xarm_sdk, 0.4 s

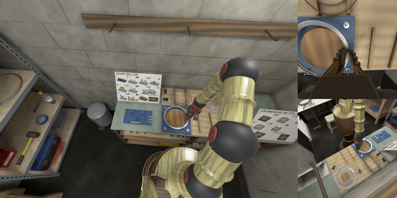R 489 -72 821, 0 -1 -100, 10 -100 1, 14. Base. Camera 45 202 1810, 49 9 -87, 17 -98 0
arm.set_servo_cartesian([489.3, -71.7, 821.3, 179.5, -0.2, 5.5])
arm.set_gripper_position(91)
base.move(0.0, 0.0, 0.0)

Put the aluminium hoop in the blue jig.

arm.set_servo_cartesian([489.4, -73.2, 820.6, 179.7, -0.2, 5.5])
arm.set_gripper_position(1)
base.move(0.1, 0.1, 0.0)
